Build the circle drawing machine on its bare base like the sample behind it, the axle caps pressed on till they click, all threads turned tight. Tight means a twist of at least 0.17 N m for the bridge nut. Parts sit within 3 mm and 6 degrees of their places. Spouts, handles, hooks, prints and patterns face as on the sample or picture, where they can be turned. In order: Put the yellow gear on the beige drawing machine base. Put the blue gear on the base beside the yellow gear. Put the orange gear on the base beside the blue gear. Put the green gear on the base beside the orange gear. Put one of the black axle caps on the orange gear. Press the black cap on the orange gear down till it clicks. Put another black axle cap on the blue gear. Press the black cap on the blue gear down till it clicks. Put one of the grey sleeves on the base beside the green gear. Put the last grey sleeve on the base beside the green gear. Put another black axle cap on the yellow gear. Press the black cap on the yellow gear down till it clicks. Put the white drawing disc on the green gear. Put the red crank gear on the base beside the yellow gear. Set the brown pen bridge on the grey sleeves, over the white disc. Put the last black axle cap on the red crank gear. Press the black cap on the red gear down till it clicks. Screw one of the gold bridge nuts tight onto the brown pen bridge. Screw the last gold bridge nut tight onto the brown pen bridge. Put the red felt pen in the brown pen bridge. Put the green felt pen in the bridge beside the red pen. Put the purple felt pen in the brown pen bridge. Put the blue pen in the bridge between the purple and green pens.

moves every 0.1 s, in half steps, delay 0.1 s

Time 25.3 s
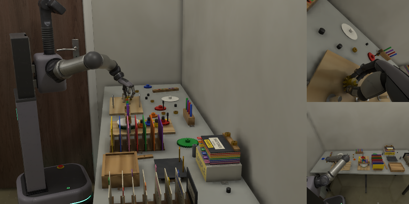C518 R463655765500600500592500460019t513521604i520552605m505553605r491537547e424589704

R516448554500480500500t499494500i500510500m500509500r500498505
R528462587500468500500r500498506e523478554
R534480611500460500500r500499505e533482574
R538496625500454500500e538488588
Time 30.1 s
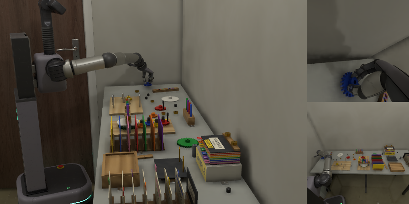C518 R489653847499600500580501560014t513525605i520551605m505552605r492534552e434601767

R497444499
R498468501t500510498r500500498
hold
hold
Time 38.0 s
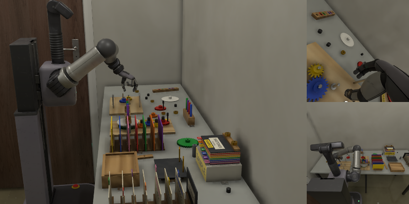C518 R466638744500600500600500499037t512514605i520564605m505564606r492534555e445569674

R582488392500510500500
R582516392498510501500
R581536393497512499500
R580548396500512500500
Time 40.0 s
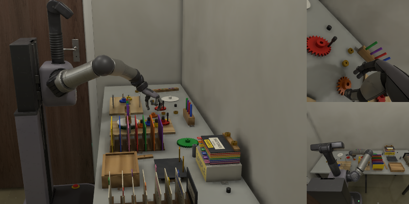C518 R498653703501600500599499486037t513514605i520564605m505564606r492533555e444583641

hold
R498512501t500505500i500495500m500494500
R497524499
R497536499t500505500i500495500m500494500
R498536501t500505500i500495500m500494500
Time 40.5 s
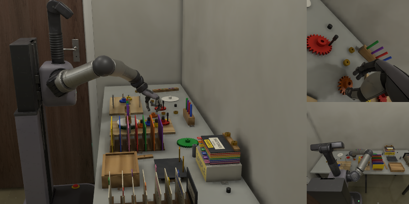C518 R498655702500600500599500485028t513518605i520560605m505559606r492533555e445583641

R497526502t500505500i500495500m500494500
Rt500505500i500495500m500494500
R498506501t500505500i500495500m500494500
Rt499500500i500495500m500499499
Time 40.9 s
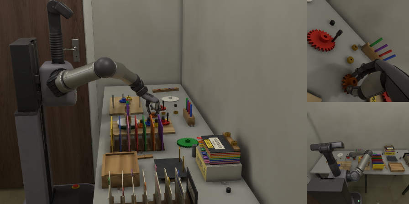C518 R498659702501600500599499485017t513523605i520554605m505553606r492533555e446585642

Ri500494500
Rt500504499i499499500m500497499
Rt501510498i499499499m500495499r500500499
R498496501t502511498i499499499m500495499r500500497
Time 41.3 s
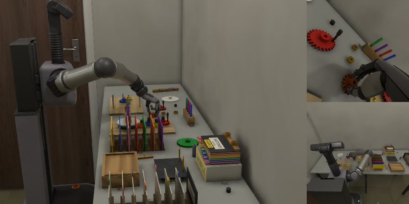C518 R498659702501600500599499486016t512523605i520551606m505551605r492533555e446585642

R497484502i500497499
R494466506m500495498
R484442523t500508498i499496499m500494498r500500498
R469422544r500500498
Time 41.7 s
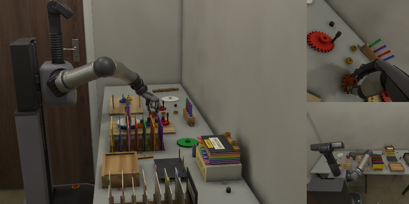C518 R497656703500600500599500486014t514524605i521552606m505551606r492533553e446584642

R451412568500502500500t500509498r500500498
R439412582r500500498e496454548
R431414592m500494497r500501498
R428420595t500510497
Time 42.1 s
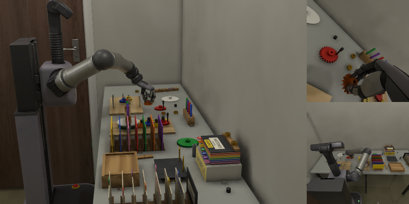C518 R490643713501600500599499485014t513524605i520552606m505551606r492534550e444577646

R425432601r500501499
R420452604499500503500r500501499
R419480610
R418510608t500511497m499493497r500501499
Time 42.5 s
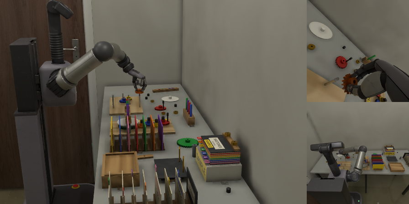C518 R478633729500600500599500484014t513524605i520551606m506551606r492535548e443570658

R423540602r500501499
R432560590
R450564566500502500500
R468556540
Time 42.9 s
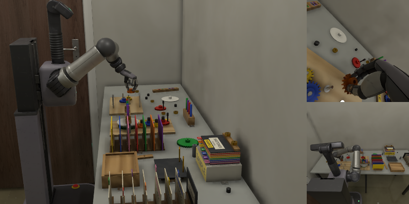C518 R466639745500600499599500484014t513524605i520552606m505551606r492536547e444569675

R484536520
hold
hold
hold
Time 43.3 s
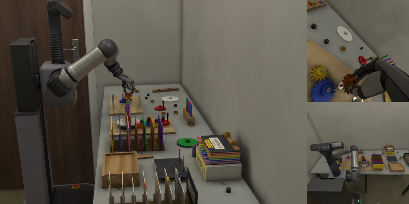C518 R464645748500600499599500483014t513524605i520552606m505551606r492536547e445571682

hold
hold
hold
R501500497t499510497
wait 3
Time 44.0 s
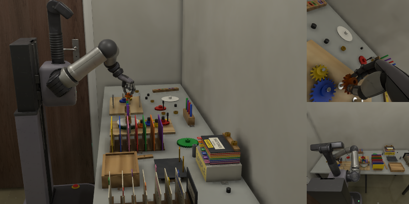C518 R464645748500600499599500484014t513524605i520551606m505551606r492536547e445571682

hold
R501506502502500499500
R501514502503502501500
R501532502
R500544500
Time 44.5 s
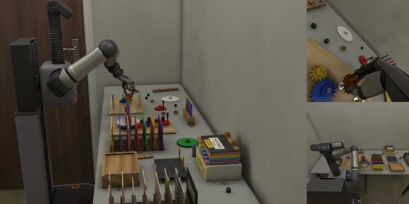C518 R464646748500600500599500483014t513524605i520551606m505551606r492536547e445572682

R500550500
R498546501
R498532501
R498516501
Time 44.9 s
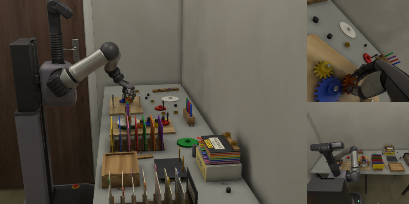C518 R464654748499600501599501483014t513524605i520551606m505551605r492536547e447575684

hold
hold
hold
R498498501t500505499i500498499m500496499
Rt501500500i500499500m500499500
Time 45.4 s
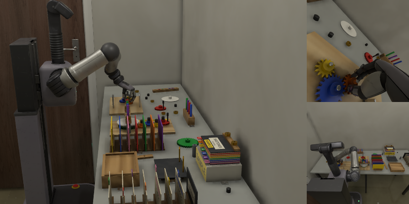C518 R464655748499600501598501483014t513524605i520551606m505551605r492536547e447576685

R498496501t500499500i500502500m500502500
R498492501t500497500i500503500m500503500
R498480501t500496500i500504500m500504500
R501460497t500493500i500509500m500509500r500499502
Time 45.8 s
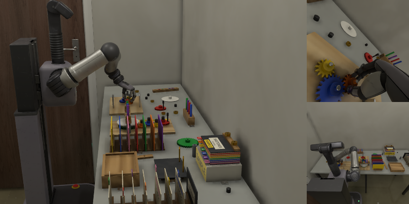C518 R464655748499600501599501483019t513522605i520554606m505554606r492536547e447575685

R507434486t500493500i500510500m500510500r500499504
R517412467499502498500r500499504
R530404440r500499505
R543410415500504500500t500499500r500499504e484474394
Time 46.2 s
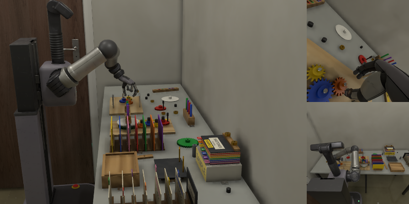C518 R466644745500600501598500482036t512515605i520564606m505564606r492535551e446572681

R556436392500506500500r500499503e488490379
R564466378500506500500
R570490369500508500500r500500501
R570502366
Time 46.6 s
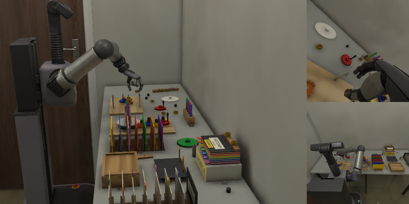C518 R475634728500600501598500480037t512514605i520564606m505564606r492534555e443569663

R570506366500508500500
R569508364
R569508364497508499500
R569508364497508499500
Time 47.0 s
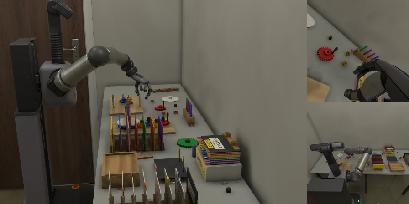C518 R486635707500600501597501476037t512514605i520564606m505564606r492534555e440573644

R570508366
R570508366499508498500
R570508366e469548434
R570506366499508498500
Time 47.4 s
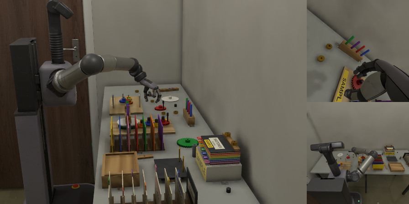C518 R498637685500600501596500472037t512514605i520564606m505564606r492534555e434579630

R570506366500508500500
R570506366500508500500
R568508365500506500500
R569510367499506498500
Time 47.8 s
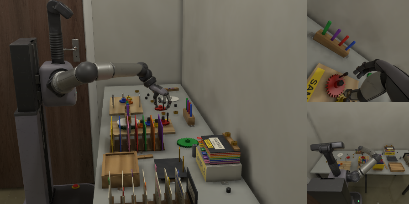C518 R510638663500600501595501468037t512514605i520564606m505564606r492534555e430585621

R569518367499506498500
R569524367499508498500
R570530369497508499500
R568534370497508499500
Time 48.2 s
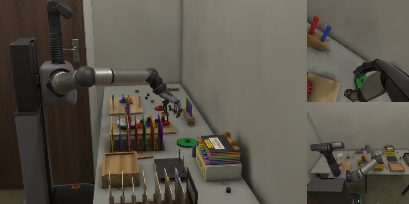C518 R521641642500600501594501465037t512514605i520564606m505564606r492534555e429590619

R568536373499506498500
R563538380499506498500
R548542409
R530542440499504498500
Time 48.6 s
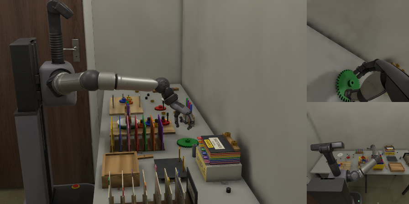C518 R532647621499600501592501462037t512514605i520564606m505564606r492534555e434594622

R515530471
hold
hold
hold
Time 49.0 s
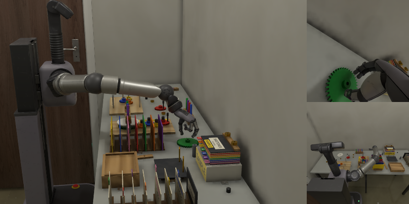C518 R535652615500600501592500461037t512514605i520564606m505564606r492534555e438598624

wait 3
R498496504
hold
R498496504
hold
hold
R499510503t500506500i500494500m501494500
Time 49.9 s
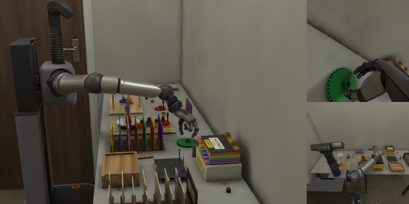C518 R534652616500600501592500460037t512514605i520564606m505564606r492534555e438598624

R499524503
R498536501498500501500t500506500i500494500m500494500
R498538501t500505500i500494500m500493500
R498528501t500505500i500494500m500493500
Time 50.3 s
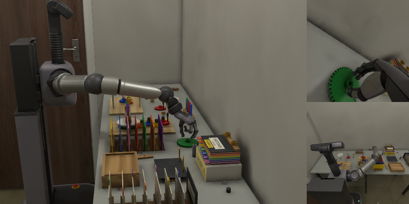C518 R535655616500600500592500460026t513519605i520559606m506558606r492534555e439599624

Rt500505500i500494500m500493500
Rt500505499i500494499m500493499
Rt500501500i500494500m500498499
Rt500503499i500499499m500497498
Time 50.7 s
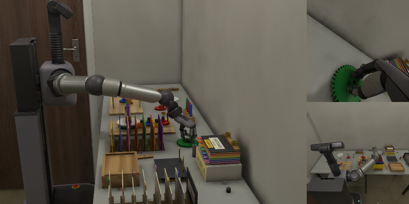C518 R535659616500600500592500461016t513523605i520552606m505552606r492534555e439600625

Rt501509498i499498499m500496498r500500499
Rt501513496i499497498m499494497r500500497
R498496501t501512497i499496499m499494498
R497482502
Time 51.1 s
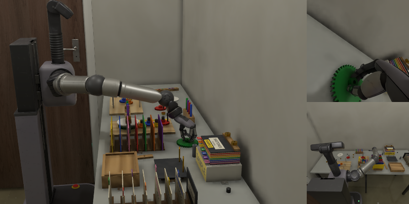C518 R535659616500600500592500461014t513524605i520551605m505551605r492534553e439600625

R495464508i499495499r500500498
R481440529t500507498i499496499m500495498r500500498
R465422556r500500498
R448416581r500500498
